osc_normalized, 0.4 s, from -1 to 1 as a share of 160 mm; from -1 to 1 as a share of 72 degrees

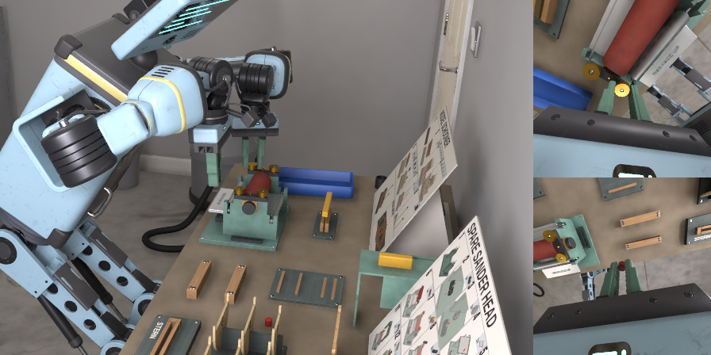R 386 -283 207, 7 0 -100, 0 -100 0, 12. L 406 22 131, 0 0 -100, -93 -36 0, 24. Base. Camera 692 -1559 752, -14 91 -38, 98 17 4

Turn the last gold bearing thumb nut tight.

[0.000, 0.000, 0.000, 0.000, 0.000, 0.000, 1.00, 0.004, -0.003, -0.007, 0.000, 0.000, -0.079, 0.75, 0.000, 0.000, 0.000]
